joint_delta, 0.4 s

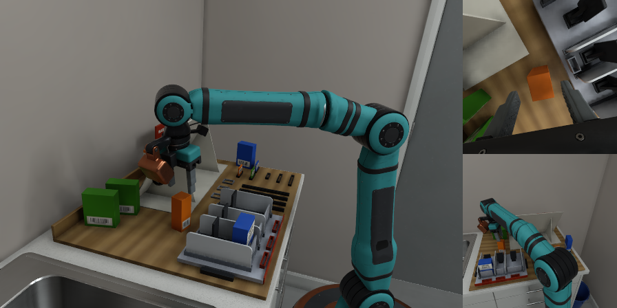R joints -11 5 85 -7 96 -49, 678 91 145, -8 -13 -99, -86 51 0, 58. Base. Camera 560 901 554, -1 -93 -36, -100 -1 6

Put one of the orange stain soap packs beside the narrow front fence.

R499498541500461503500 B500500500
